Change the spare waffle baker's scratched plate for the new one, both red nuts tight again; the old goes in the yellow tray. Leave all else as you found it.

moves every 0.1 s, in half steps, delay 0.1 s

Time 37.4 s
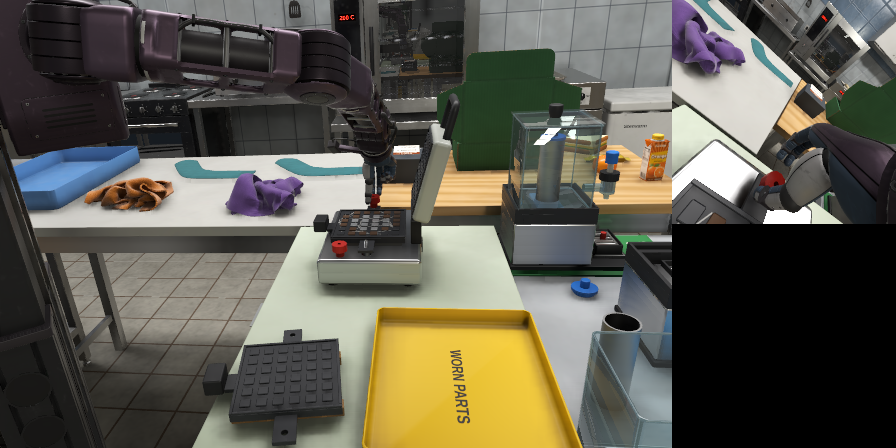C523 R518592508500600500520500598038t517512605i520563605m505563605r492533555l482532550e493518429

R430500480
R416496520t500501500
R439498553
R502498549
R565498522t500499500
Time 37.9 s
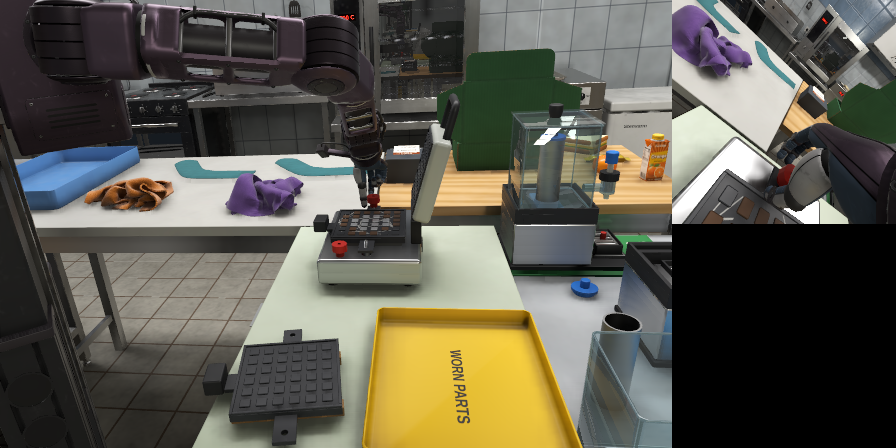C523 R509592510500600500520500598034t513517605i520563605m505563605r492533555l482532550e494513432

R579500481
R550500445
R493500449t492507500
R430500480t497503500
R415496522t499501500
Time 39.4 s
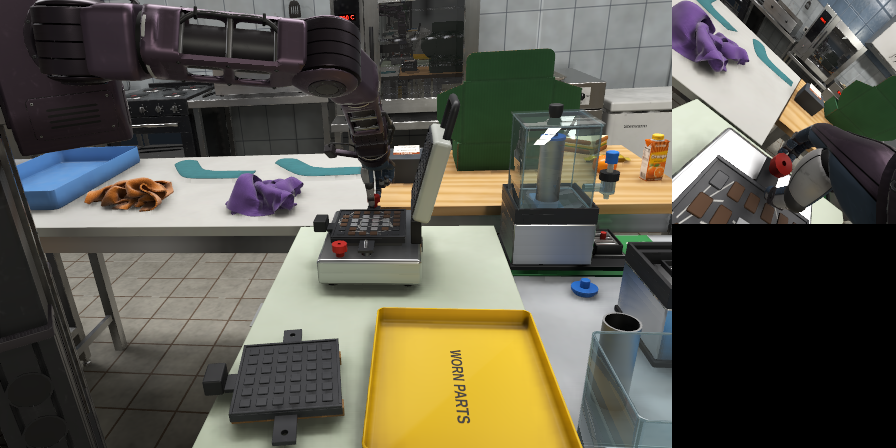C523 R510592506500600501520499598035t512516604i520564605m505565605r492533555l482532550e494513429

R565498522
R579500481
R548500447
R491502450t492508499
R430500480t498502499
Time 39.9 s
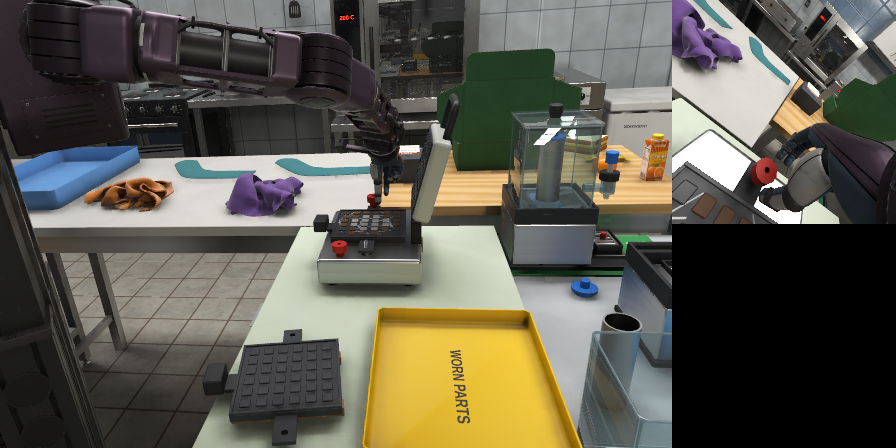C523 R520592505500600500520500598035t513515605i520563605m505563605r492533555l482532550e494516426

R415496522e504458520
R442500553t500499500
R492500543499508502500
R530500505499526502500
R536502476500540500500
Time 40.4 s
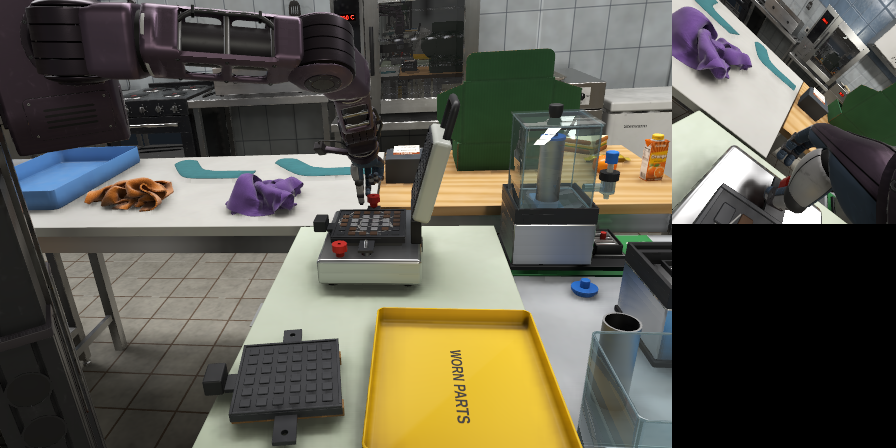C523 R510592510500600500523500597034t512516604i520563605m505563605r492533555l482532550e494512432

R521500476500546500500
R505498491501538498500
R496498502500524500500
hold
hold
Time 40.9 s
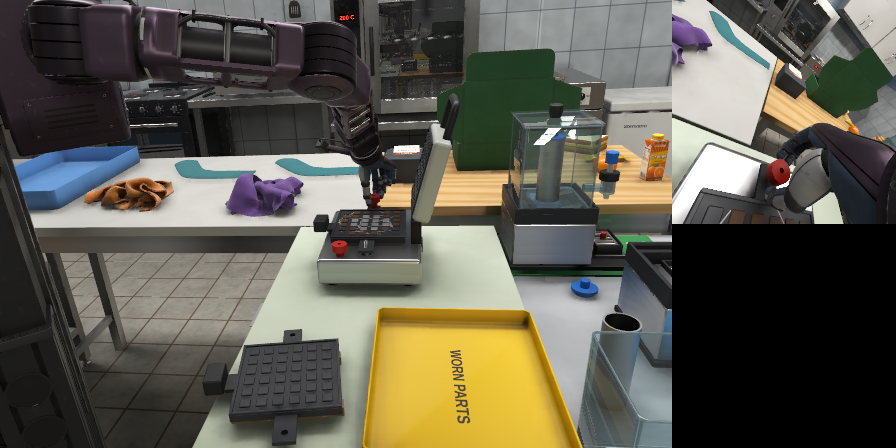C523 R514592507500600500550500587034t512516604i520563605m505563605r492533555l482532550e494514428

hold
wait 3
R499498502
hold
hold
hold
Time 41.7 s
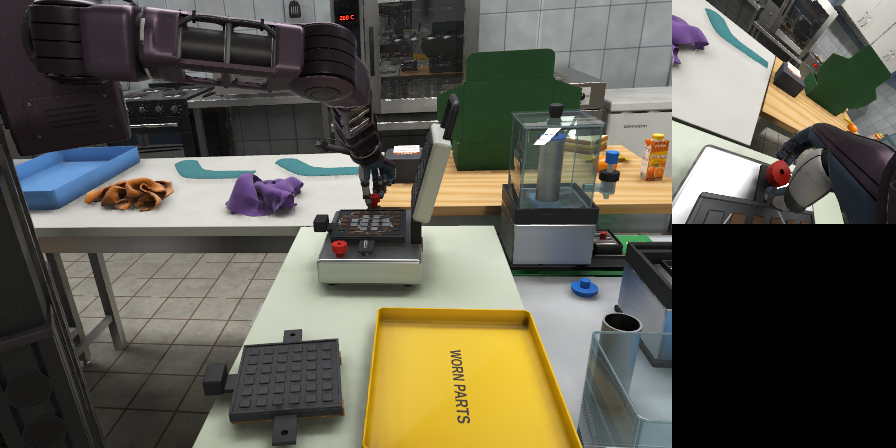C523 R514592507500600500549500587034t512516604i520563605m505563605r492533555l482532550e494514428

Rt500504500i500495500m500495500
R496500502498498499500
Rt500504500i500495500m500495500
R497500500500496500500t500504500i500495500m500495500
Rt500504500i500495500m500495500
R497500497500494500500t500504500i500495500m500499500
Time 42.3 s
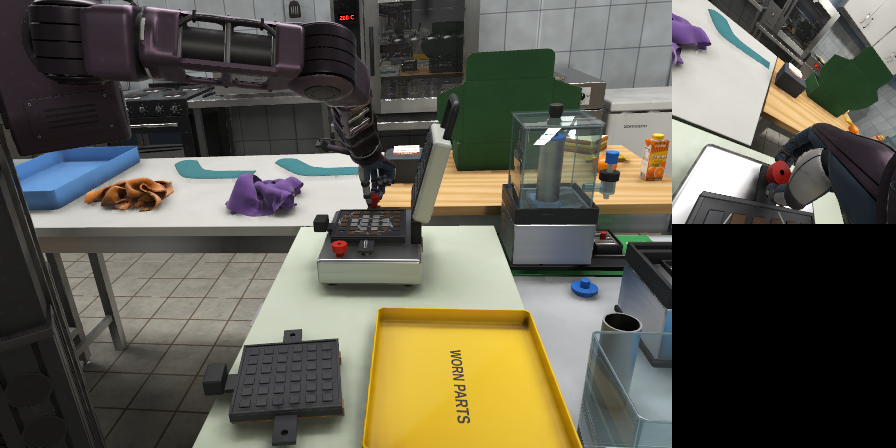C523 R514592507500600500547500588023t512520605i520556606m505556606r492533555l482532550e494514429

R496500499498480499500i500498499m500498499
R496500499498464499500t501510497i499495498m500495497r500501498l501501498
R497500500500456500500t502516495i499491497m499491496r500500497
R500498500500452500500m499490496
R499494502501452498500t502516495i498490497r500500498l500500498
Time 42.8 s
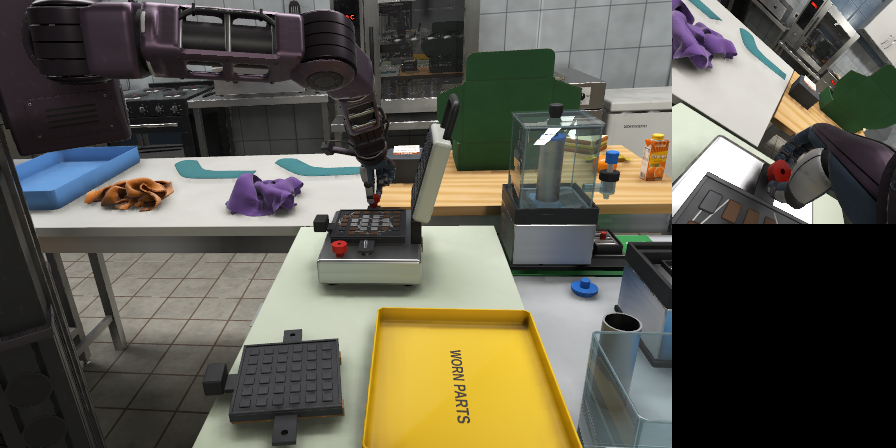C523 R514592507500600499519501598020t513523604i521555605m504555605r492534552l483533548e494511431

R497486500501462498500m500491497r500500498l500500498
R494478500501478498500t501516495r500500498
R485472505500494500500r500500498l500500498
R468474512500504500500
R450486518500514500500t500516495r499500498l500501498
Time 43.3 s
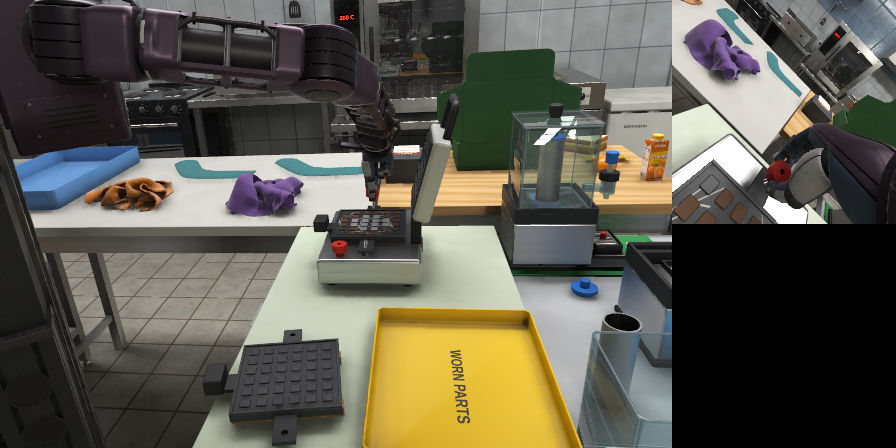C523 R511587508500600500508500600020t513523604i519555605m504555605r492534550l482533545e494513428

R436502522500522500500e499458528
R445526518500520500500e496496523
R463546513500514500500r500501499l500501499
R480552504
R493538502
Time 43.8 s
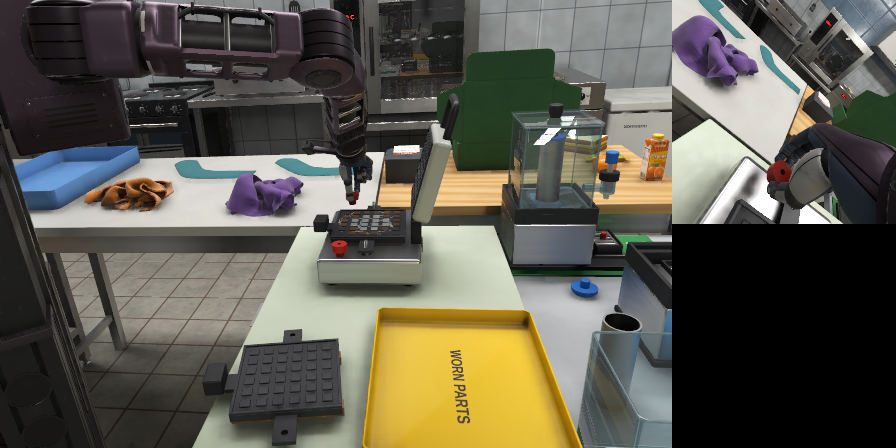C523 R502594511500600500520500598020t512523604i519555605m505555605r492534548l482535544e494513433

R497520500
Rr500501499l500500499
hold
R497500500
hold
